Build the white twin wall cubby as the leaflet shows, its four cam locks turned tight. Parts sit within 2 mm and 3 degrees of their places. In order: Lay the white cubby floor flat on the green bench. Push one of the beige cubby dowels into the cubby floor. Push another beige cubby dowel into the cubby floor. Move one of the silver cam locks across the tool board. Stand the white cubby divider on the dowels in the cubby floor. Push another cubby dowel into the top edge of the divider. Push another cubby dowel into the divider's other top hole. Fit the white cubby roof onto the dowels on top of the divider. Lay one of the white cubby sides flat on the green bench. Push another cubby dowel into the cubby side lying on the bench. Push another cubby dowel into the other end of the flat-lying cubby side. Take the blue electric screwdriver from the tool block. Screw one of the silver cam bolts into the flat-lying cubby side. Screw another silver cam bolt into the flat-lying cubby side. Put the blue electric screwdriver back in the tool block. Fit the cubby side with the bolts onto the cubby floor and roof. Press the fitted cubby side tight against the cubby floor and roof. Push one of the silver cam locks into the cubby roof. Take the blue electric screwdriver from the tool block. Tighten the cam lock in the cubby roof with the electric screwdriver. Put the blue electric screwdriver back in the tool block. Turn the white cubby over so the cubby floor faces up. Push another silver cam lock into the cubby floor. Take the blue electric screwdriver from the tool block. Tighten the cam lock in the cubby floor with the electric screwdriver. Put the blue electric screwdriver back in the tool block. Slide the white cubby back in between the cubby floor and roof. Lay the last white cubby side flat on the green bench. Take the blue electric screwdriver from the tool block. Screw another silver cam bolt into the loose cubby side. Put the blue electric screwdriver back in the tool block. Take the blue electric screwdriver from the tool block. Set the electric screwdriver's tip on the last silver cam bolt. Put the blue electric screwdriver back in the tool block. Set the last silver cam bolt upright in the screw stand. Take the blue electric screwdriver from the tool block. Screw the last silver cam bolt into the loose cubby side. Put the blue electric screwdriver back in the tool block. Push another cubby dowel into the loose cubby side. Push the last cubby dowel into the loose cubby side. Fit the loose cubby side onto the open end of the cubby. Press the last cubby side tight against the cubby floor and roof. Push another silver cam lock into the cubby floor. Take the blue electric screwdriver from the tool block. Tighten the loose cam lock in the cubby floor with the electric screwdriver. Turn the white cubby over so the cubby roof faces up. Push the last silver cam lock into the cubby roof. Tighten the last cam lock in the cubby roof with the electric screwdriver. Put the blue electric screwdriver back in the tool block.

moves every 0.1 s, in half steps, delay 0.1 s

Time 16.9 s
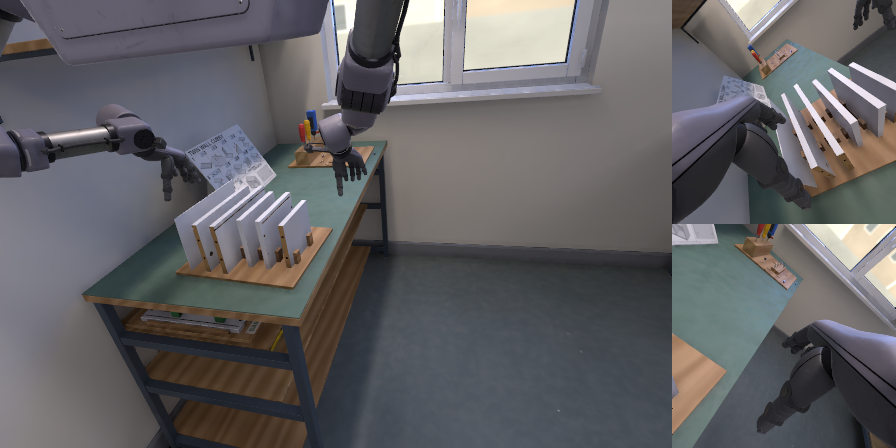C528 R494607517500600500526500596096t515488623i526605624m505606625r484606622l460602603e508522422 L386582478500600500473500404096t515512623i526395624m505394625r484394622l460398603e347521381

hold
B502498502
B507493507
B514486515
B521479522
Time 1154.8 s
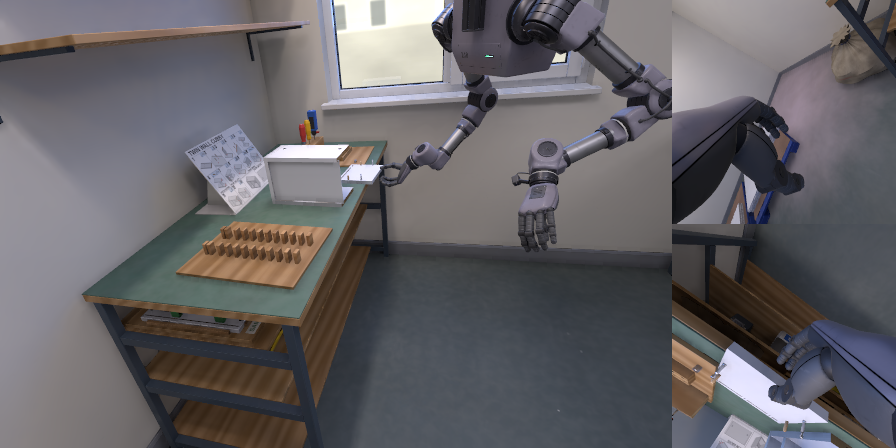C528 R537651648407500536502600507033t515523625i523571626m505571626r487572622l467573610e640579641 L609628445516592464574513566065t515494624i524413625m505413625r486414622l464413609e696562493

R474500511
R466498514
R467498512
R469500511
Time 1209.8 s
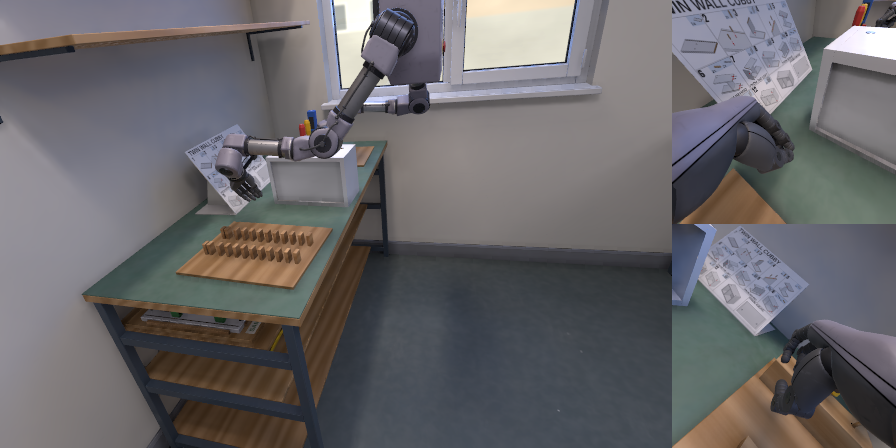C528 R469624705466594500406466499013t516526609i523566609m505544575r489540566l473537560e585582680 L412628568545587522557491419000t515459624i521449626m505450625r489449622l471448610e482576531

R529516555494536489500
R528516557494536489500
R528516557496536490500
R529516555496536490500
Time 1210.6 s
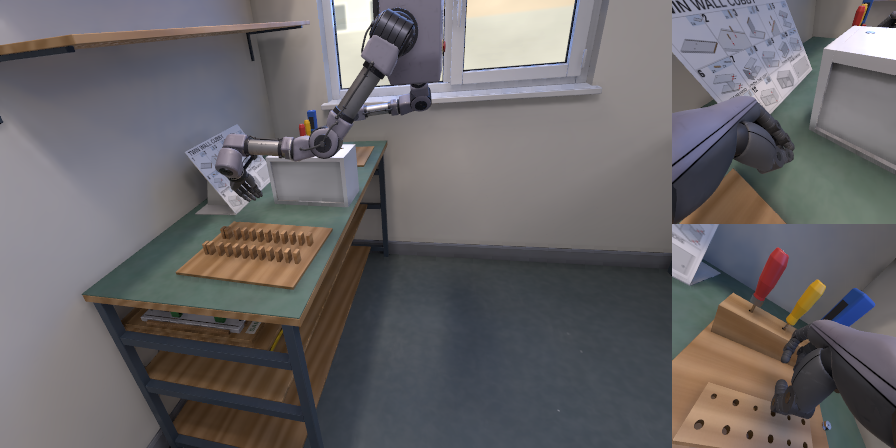C528 R482631729483599504416484551013t516526609i523566609m505544575r489540566l473537560e585579683 L412628568545587522557491419000t515459624i521449626m505450625r489449622l471448610e482576531

R528516557494536489500
R528516557494536489500
R528514557496536490500
R529514555496534490500
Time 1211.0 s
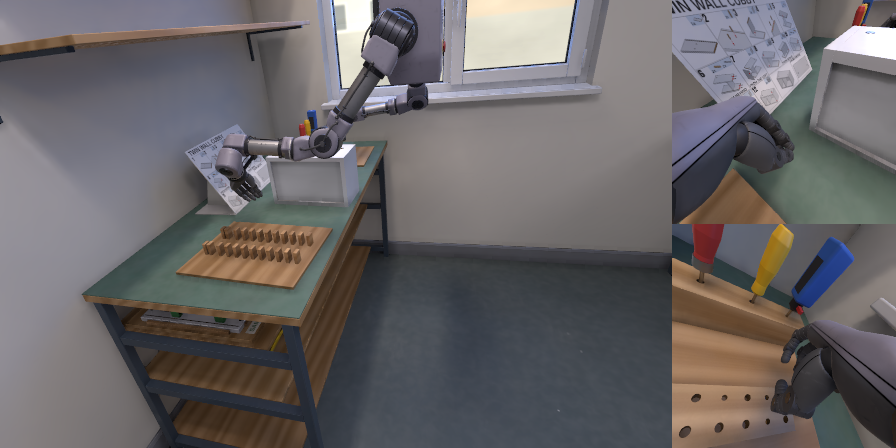C528 R489635742492600503432492573013t516526609i523566609m505544575r489540566l473537560e581579686 L412628568545587522557491419000t515459624i521449626m505450625r489449622l471448610e482576531

R527516555496532490500
R525518556495526491500
R520520551496518494500
R516520545499510497500
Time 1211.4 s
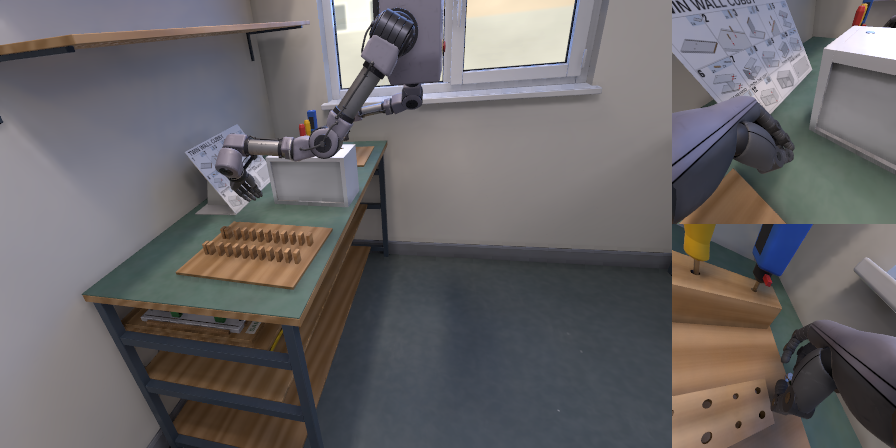C528 R494638754499600500448500586013t516526609i523566609m505544575r489540566l473537560e575577689 L412628568545587522557491419000t515459624i521449626m505450625r489449622l471448610e482576531

R511520537
R507514525
R503506514
R502504505
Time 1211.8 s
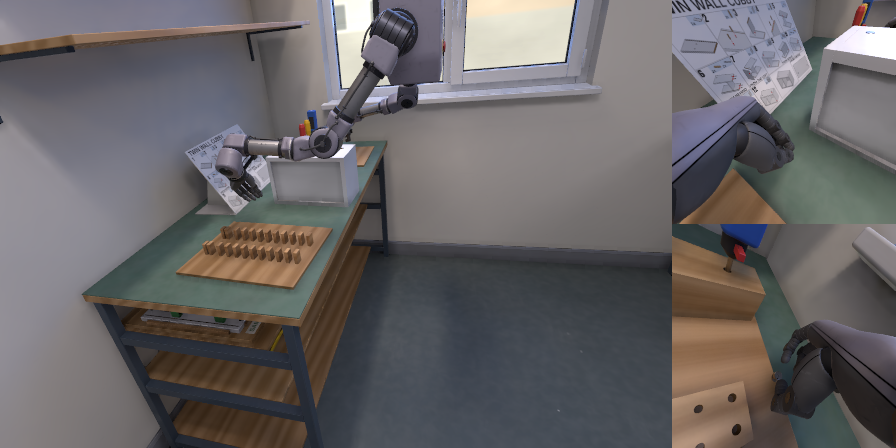C528 R496642761500600500451500587013t516526609i523566609m505544575r489540566l473537560e572577691 L412628568545587522557491419000t515459624i521449626m505450625r489449622l471448610e482576531

hold
hold
hold
hold
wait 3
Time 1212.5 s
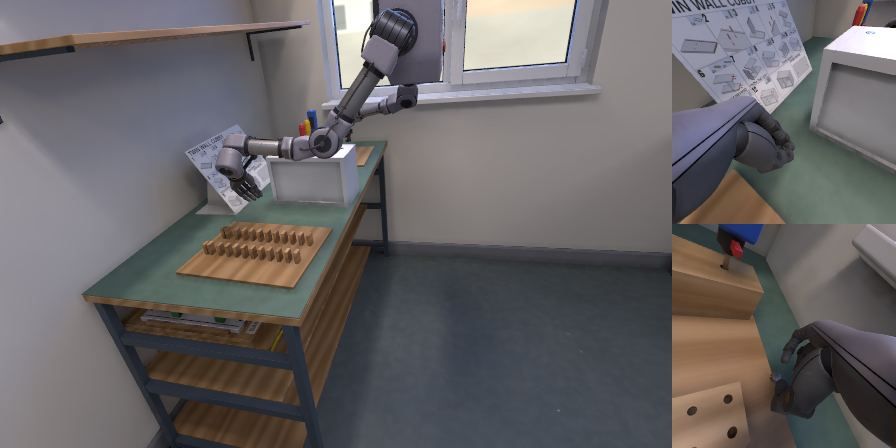C528 R497642761500600500451500587013t516526609i523566609m505544575r489540566l473537560e572577691 L412628568545587522557491419000t515459624i521449626m505450625r489449622l471448610e482576531

hold
R502514505
R504526510
R502528510
R500524504
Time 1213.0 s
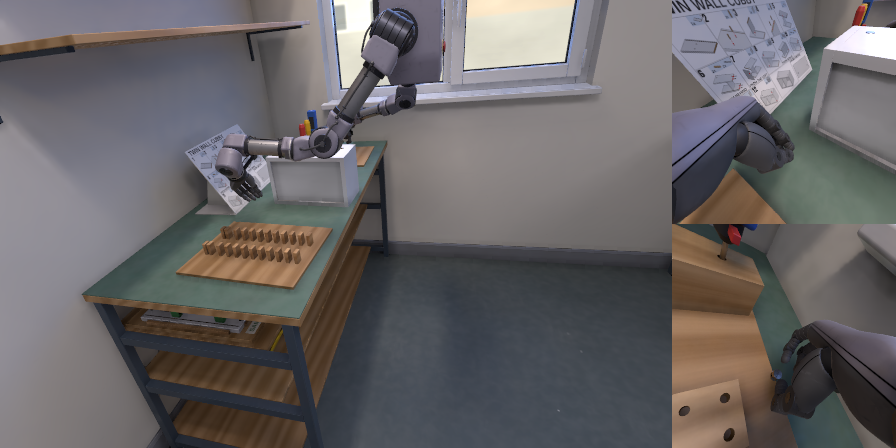C528 R497646763500600500451500587013t516526609i523566609m505544575r489540566l473537560e570578690 L412628568545587522557491419000t515459624i521449626m505450625r489449622l471448610e482576531

R500520500501500498500
R500516500
R499510502
R500504500
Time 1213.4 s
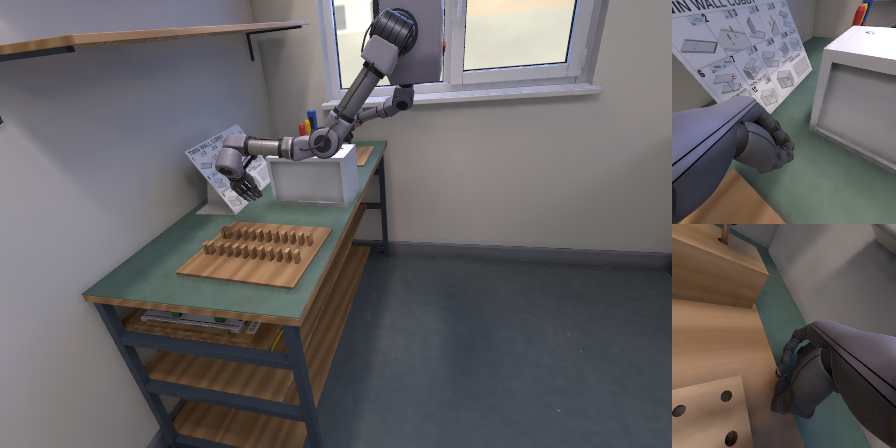C528 R497650763500600500450500587013t516526609i523566609m505544575r489540566l473537560e567579689 L412628568545587522557491419000t515459624i521449626m505450625r489449622l471448610e482576531

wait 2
Rt500502500i500498500
Rt500505500i500495500
hold
Ri500495500
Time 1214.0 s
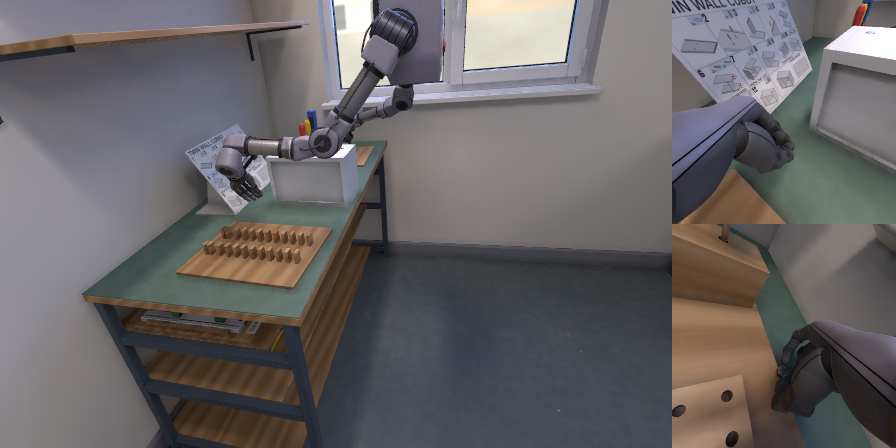C528 R497650763500600500451500587008t516530609i522562610m505544575r489540566l473537560e567579688 L412628568545587522557491419000t515459624i521449626m505450625r489449622l471448610e482576531

Rt500502500i500495500
Rt500502500i500495500
Rt500502500i500495500
Rt500499499i500499499
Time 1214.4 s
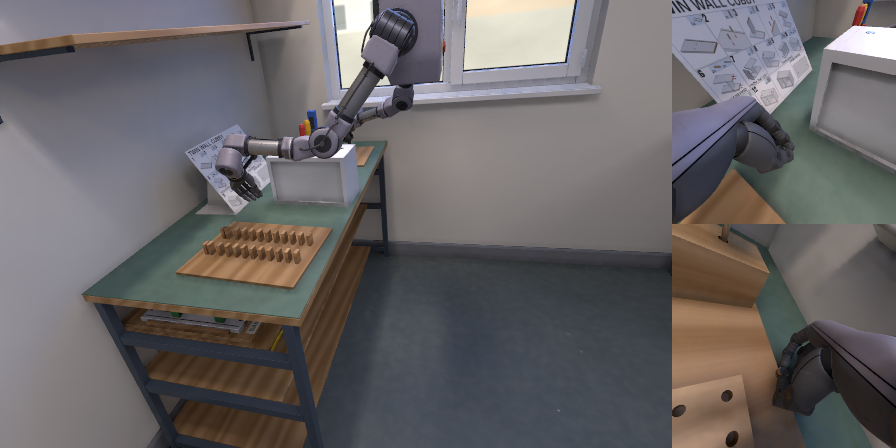C528 R497650763500600500451500587003t515532609i522557610m505544575r489540566l473537560e567579688 L412628568545587522557491419000t515459624i521449626m505450625r489449622l471448610e482576531

Rt501502498i500498498m500500498r500500499l500500498
Rt501504498i500497498m500500497r500500497l500500497
Rt501505498i500496498m500500497
Rt500504499i500496499m500500497r500500497l500500497
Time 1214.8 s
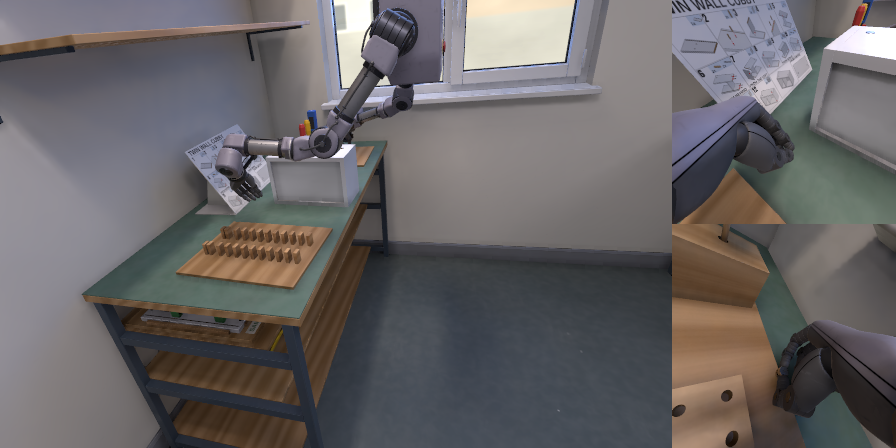C528 R497650763501600500451500587003t516532608i522557609m505544572r489540563l473537557e567579688 L412628568545587522557491419000t515459624i521449626m505450625r489449622l471448610e482576531

Rt500504499m500500497r500500497
Rm500500497l500500498
Rm500500497r500500497l500500498
hold
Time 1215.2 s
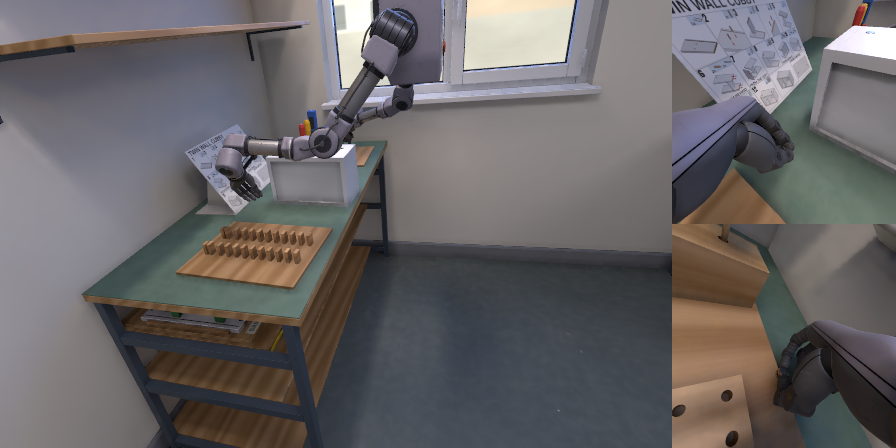C528 R497650763501600500451500587002t515533608i522556610m505544568r489540560l473537554e567579688 L412628568545587522557491419000t515459624i521449626m505450625r489449622l471448610e482576531

Rm500500497r500501498l500501498
hold
R500494500
R500486500m500501498r500501499l500501499
R501482498
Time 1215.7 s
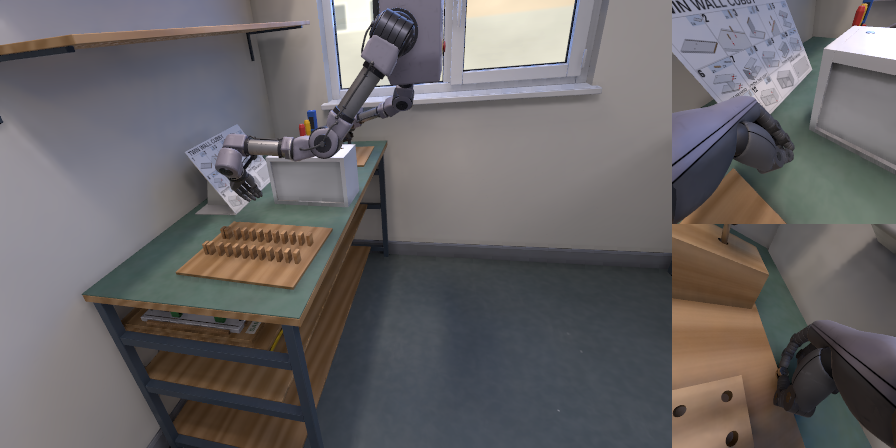C528 R497649763501600500451500587003t515533608i522556610m505544565r488541558l473538553e568578689 L412628568545587522557491419000t515459624i521449626m505450625r489449622l471448610e482576531

R498482495
R496480488
R494474482
R493472475
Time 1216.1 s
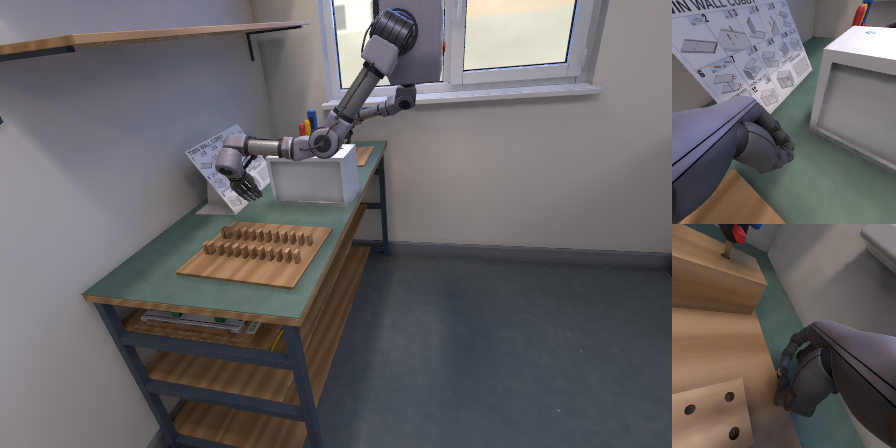C528 R497644760501600500451500587003t515533608i522556610m505545564r488542558l473539552e572578689 L412628568545587522557491419000t515459624i521449626m505450625r489449622l471448610e482576531

R493474471
R493476471
R493478475
R493484484
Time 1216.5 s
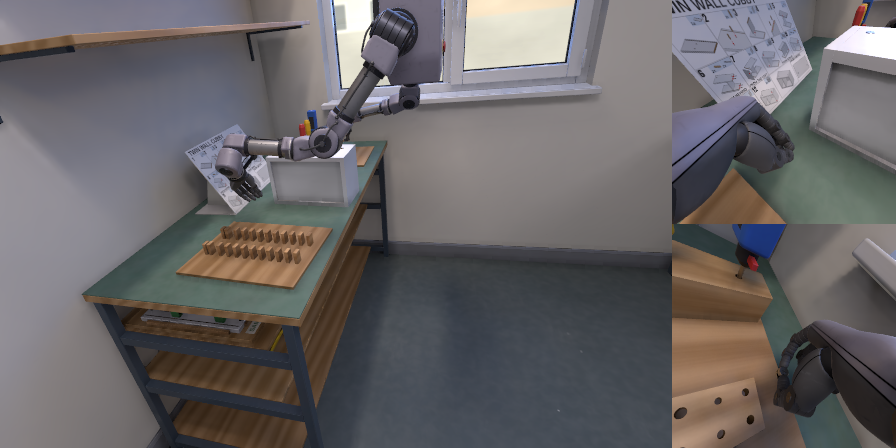C528 R495639755500600500451500587003t515533608i522556610m505545564r488542558l473539552e575578689 L412628568545587522557491419000t515459624i521449626m505450625r489449622l471448610e482576531

R497492492
R498496495
hold
R500500500
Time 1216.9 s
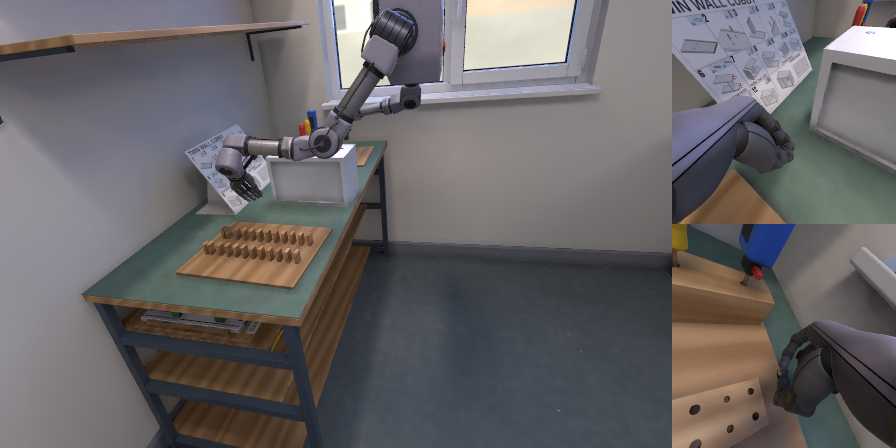C528 R495637753501600500451500587003t515533608i522556610m505545564r488542558l473539552e576578689 L412628568545587522557491419000t515459624i521449626m505450625r489449622l471448610e482576531

hold
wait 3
L500462500
L500422500
L498406499
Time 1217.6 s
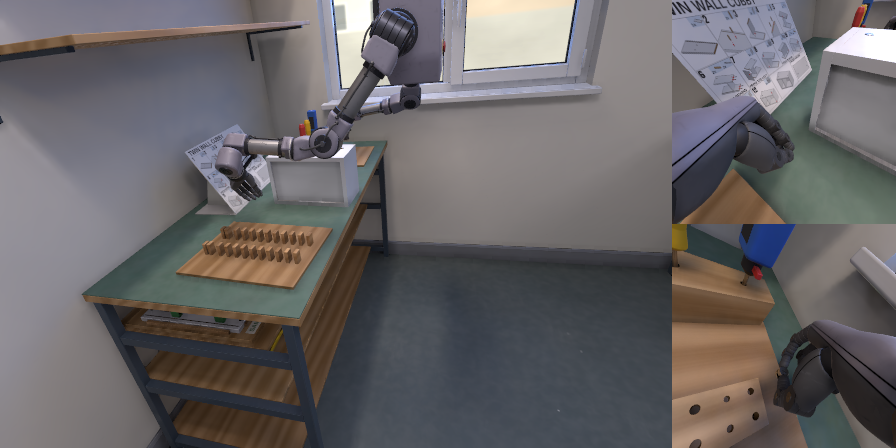C528 R495637753501600500451500587003t515533608i522556610m505545564r488542558l473539552e576578689 L412622568545587522557491419000t515459624i521449626m505450625r489449622l471448610e483576530

L500414500
L502446501
hold
hold
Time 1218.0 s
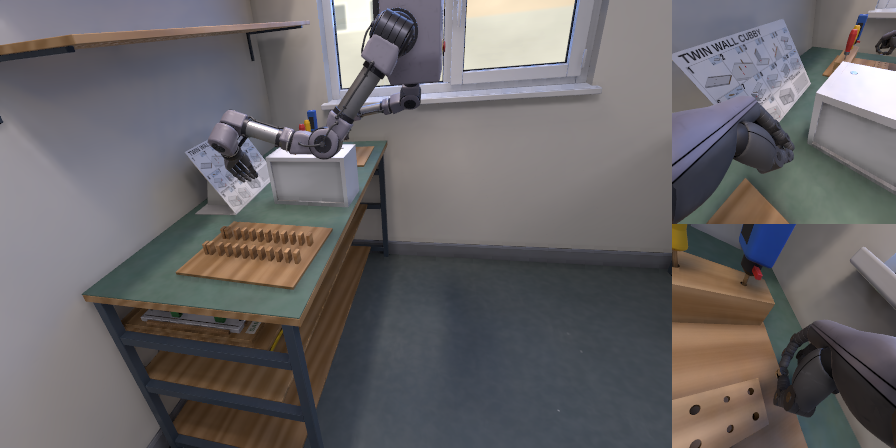C528 R495637753500600500451500587003t515533608i522556610m505545564r488542558l473539552e576578689 L412608568545587522557491419000t515459624i521449626m505450625r489449622l471448610e482576528

Rt502504499i500496497l500501500 L500500500
B500501500
B497505500
B491512499
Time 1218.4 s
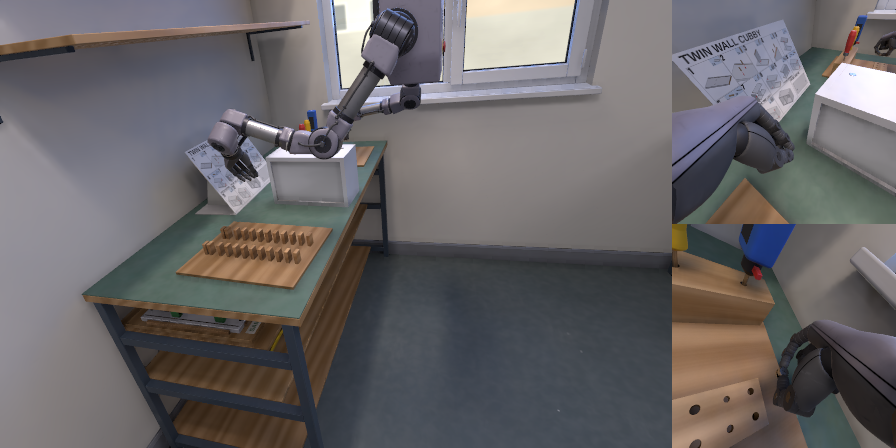C528 R495637753500600500451500587003t516532608i522556609m505545564r488542558l472540552e576578688 L412608568545587522557491419000t515459624i521449626m505450625r489449622l471448610e482576527

B484520499
B477529499
B471536499
B467542498
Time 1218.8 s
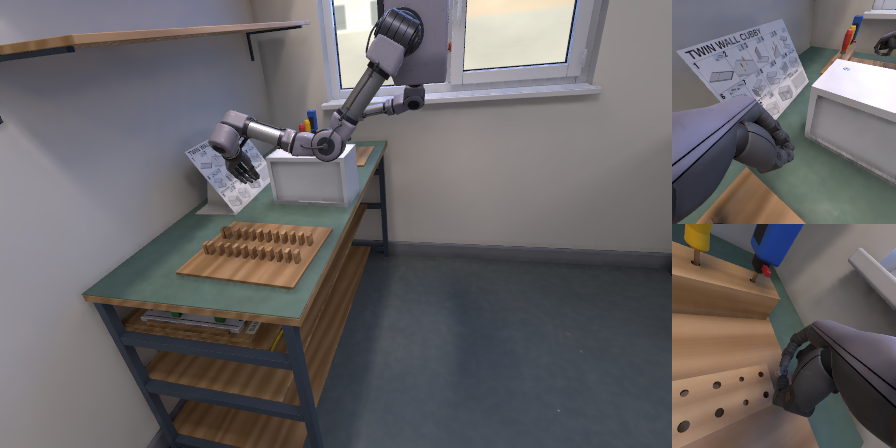C528 R500637742501600500451500587003t516533608i522556609m505545564r488542558l472540552e582578674 L417608557545587522557491418000t515459624i521449626m505450625r489449622l471448610e488576514

B464547498
B461551497
B460552498
B458554498
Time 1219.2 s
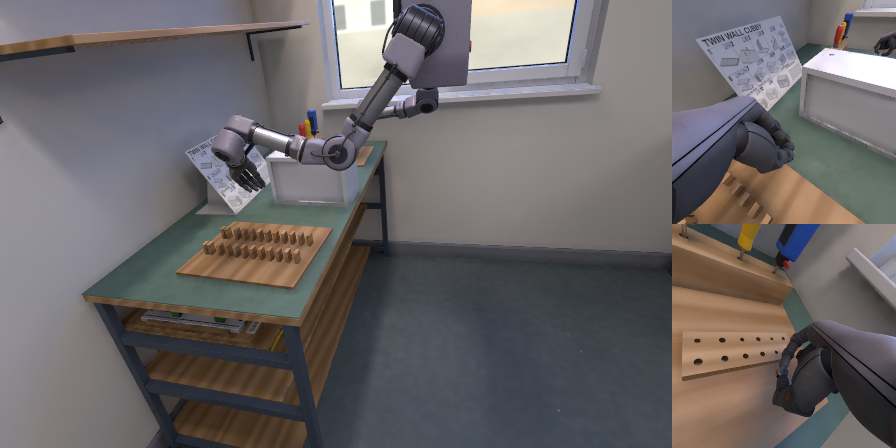C528 R511638718501600500451500587003t516532608i522556609m505545564r488542558l472540552e592578649 L426608533545587522556491418000t515459624i521449626m505450625r489449622l471448610e497576490

B458554498
B461551497
B464546498
B468541498
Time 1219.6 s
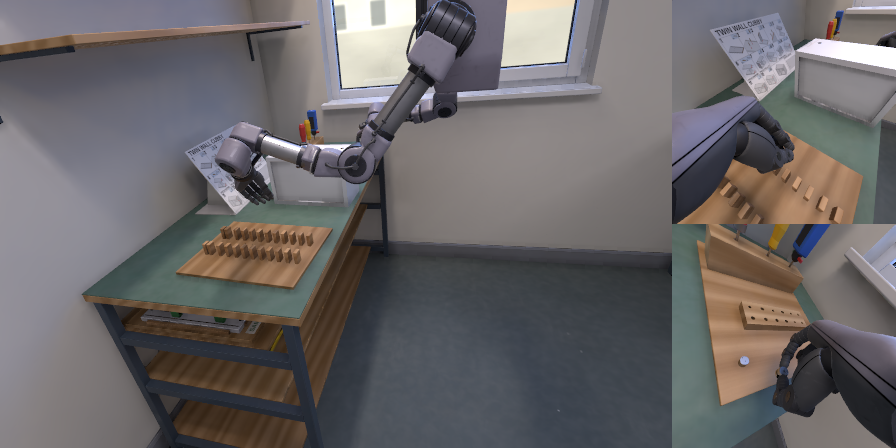C528 R522638691501600500452500588003t516532608i522556609m505545564r488542558l472540552e603578623 L437608507545587521556491418000t515459624i521449626m505450625r489449622l471448610e507576464

B472536499
B477530499
B483522499
B489513499
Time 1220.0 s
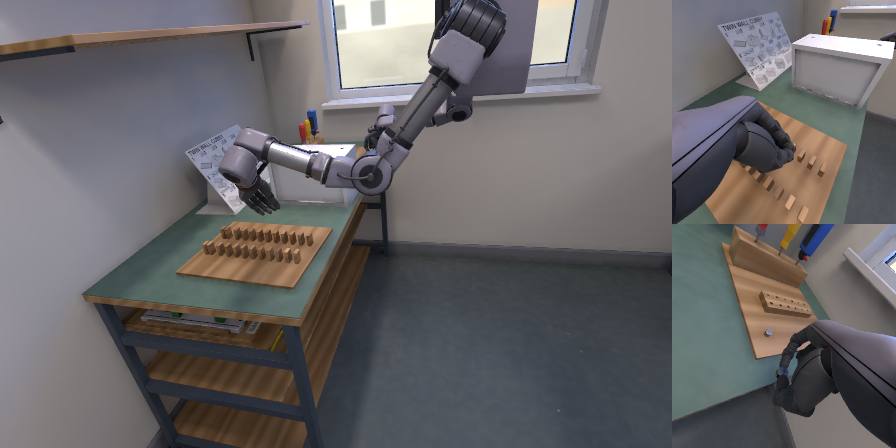C528 R529638674501600500452500588003t516532608i522556609m505545564r488542558l472540552e610578607 L443608490545587521556491417000t515459624i521449626m505450625r489449622l471448610e513576449

hold
hold
hold
hold
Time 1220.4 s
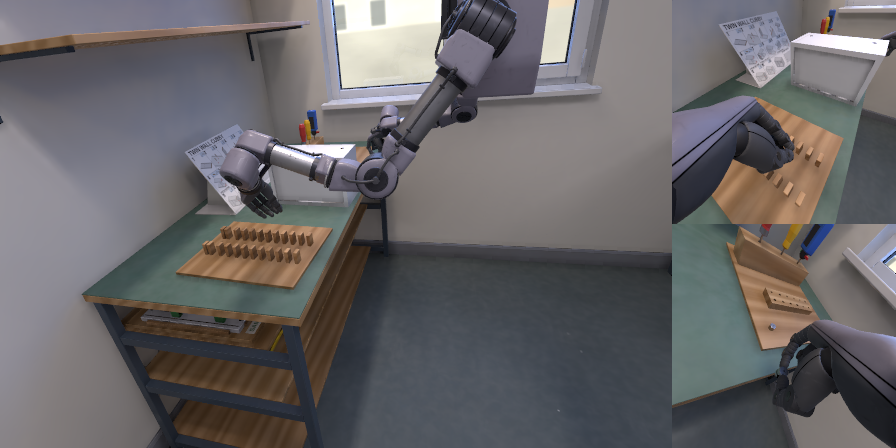C528 R531637673500600500452500588003t516532608i522556609m505545564r488542558l472540552e610578606 L444608489545587521556491417000t515459624i521449626m505450625r489449622l471448610e514576448

hold
hold
hold
R498462495500498500500
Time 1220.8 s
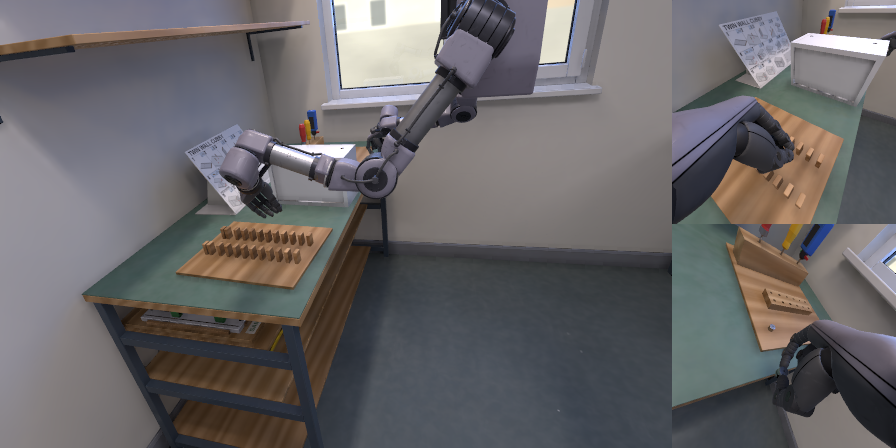C528 R531637673501600500452500588003t516532608i522556609m505545564r488542558l472540552e610578606 L444608489545587521556491417000t515459624i521449626m505450625r489449622l471448610e514576448

R495426487500496500500
R484422472500490500500t500504499i500496498
R471436449500484500500
R463452428500480500500
